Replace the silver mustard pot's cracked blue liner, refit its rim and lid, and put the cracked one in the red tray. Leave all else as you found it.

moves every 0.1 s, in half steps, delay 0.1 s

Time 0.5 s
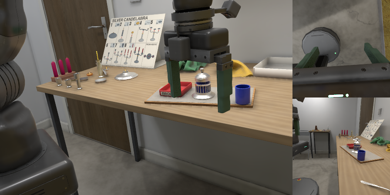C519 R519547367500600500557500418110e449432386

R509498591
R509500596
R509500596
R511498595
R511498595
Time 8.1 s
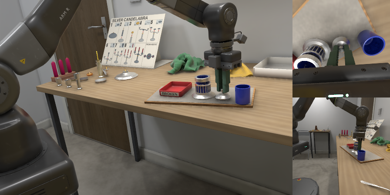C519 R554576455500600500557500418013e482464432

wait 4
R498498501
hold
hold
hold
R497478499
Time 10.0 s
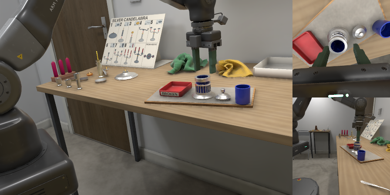C519 R541562468500600500557499418064e470455434

hold
hold
hold
R499506498
R499514498
R499518498
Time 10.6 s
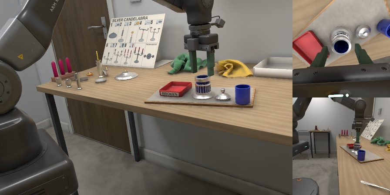C519 R541564468500600500557500418064e470455435

R499518498500500500482
R497512499
hold
hold
R499498498
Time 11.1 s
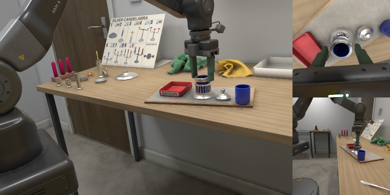C519 R541568468500600500557500418064e471457436

hold
hold
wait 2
R499490498
R499480498
R497472499
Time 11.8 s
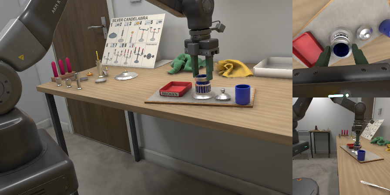C519 R541566468500600500557500418051e471456435

R500472500
R506476504
R518480509
R534490519
R548504526
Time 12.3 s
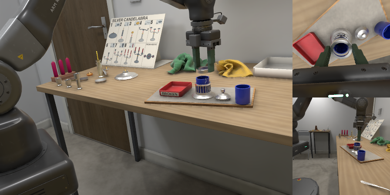C519 R545560470500600500557500418051e472457435

R556524528
R554542529
R540562523502500499500
R524570513
R511560504
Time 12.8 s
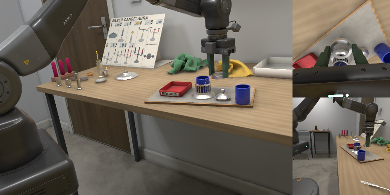C519 R557571477500600500557500418051e481470441

R503544501
R497522499
hold
hold
hold
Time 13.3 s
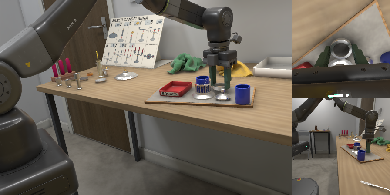C519 R558580477500600500557500418051e484475443

R497504499
R499510498
R499512498
R500506500500500500513
R497502499
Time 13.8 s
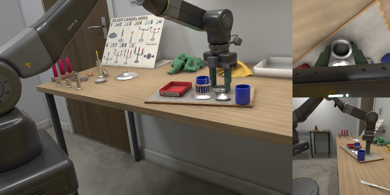C519 R558582477500600500557500418051e485476443

R497500499
hold
hold
hold
R499480498
R496462497
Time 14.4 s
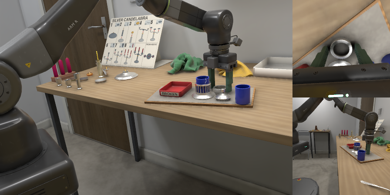C519 R558581477500600500557500418064e484476443

R485452492
R468450484500500500492
R443450470
R423454460
R433460463
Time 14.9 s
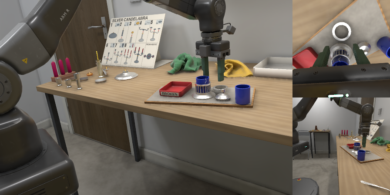C519 R549569472500600500557500418056e478465439

R457468476
R481482489
hold
hold
R497510499
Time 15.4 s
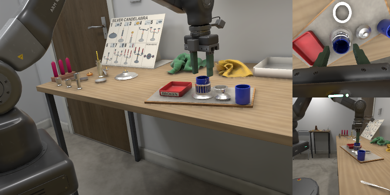C519 R541564468500600500557500418056e470455435

R496520497
R497524499
R499520498500500500483
R499514498
hold
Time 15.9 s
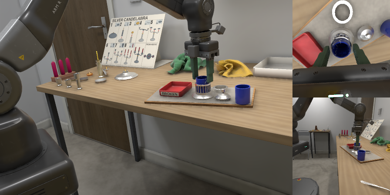C519 R541569468500600500557500418056e472457436

hold
R497500499
hold
hold
R500500500500500500495
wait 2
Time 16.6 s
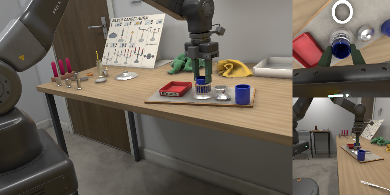C519 R541569468500600500557500418043e472457436

hold
R497486499
R497470499
R497444499
R497428499
R488438508
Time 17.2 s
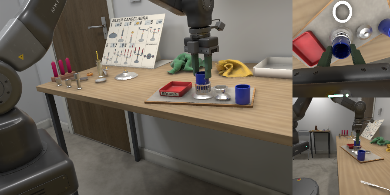C519 R541563468500600500557500418043e470455434

R477462520
R454488542
R436504560
R426518567
R429526564
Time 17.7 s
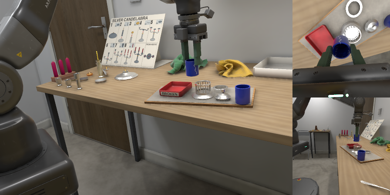C519 R530556478500600500557500418043e460450438

R446532549
R467536529
R486536511
R495534503
R499528498
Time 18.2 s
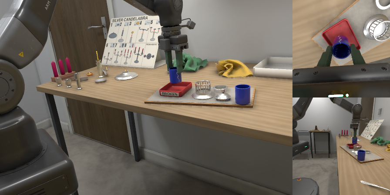C519 R520565488500600500557500418043e459453444

R499524498
R498512496
hold
hold
hold
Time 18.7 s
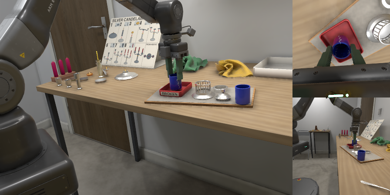C519 R519570488500600500557500418043e460455445

R500504500
R500510500
R499510498
R498506496500500500513
R499502498
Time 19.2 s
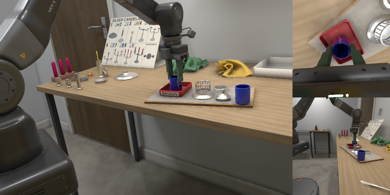C519 R520572488500600500557500418043e460455446

R499500498
hold
hold
hold
R499482498
R501464497
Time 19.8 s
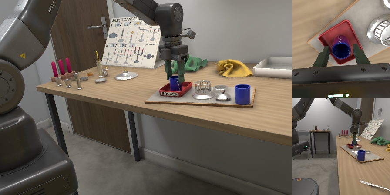C519 R520571488500600500557500418056e460455445

R506460490
R516466483
R533476466
R548486452
R560494440
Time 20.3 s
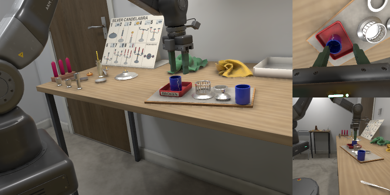C519 R527563481500600500557500418056e462453440

R566498435
R569502431
R570504433
R570504433
R570506433
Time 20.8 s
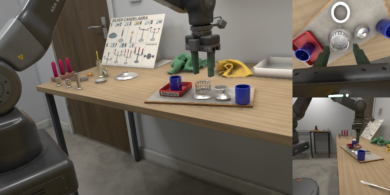C519 R545564463499600500557500418056e473456433

R567508432
R565508433
R562508439
R554506447
R537506462
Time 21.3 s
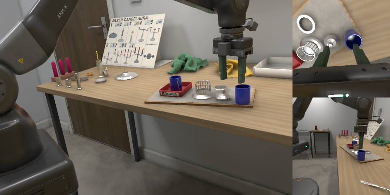C519 R562566448499600500557500418056e483462427

R522504476
R509500491
hold
hold
hold
hold
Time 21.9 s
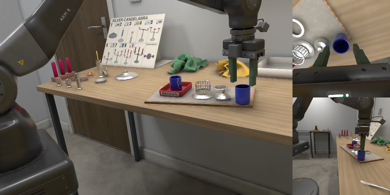C519 R566567444500600500557500418056e487465424

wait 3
R498508501
R497518499
R497524499
R497522499501500497483
R498514501
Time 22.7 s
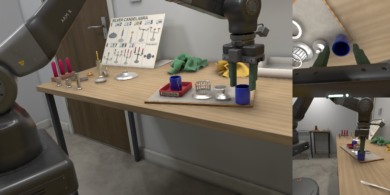C519 R566572444500600500557500418056e488466425

R498504501500500500500
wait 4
R498498501500500500495
hold
hold
hold
R499486498
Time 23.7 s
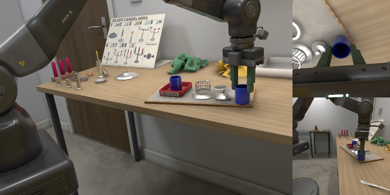C519 R566573444500600500557500418044e488467425

R497472499
R490460507
R477456518
R461456534
R445460551
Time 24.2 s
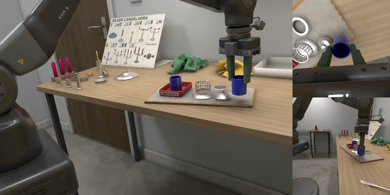C519 R562564448500600500557500418044e483461426

R433470564
R427478569
R429486565
R439492557
R457498539
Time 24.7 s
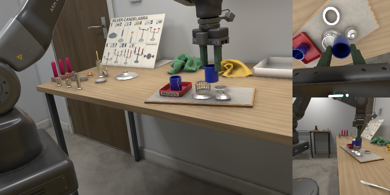C519 R546559463500600500557500418044e472455431

R473498522
R487498511
hold
hold
hold
hold
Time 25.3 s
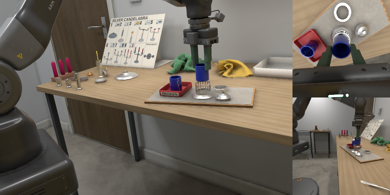C519 R541559468500600500557500418044e468453433

hold
R498498496
hold
R499498498
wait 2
R499504498
R499510498
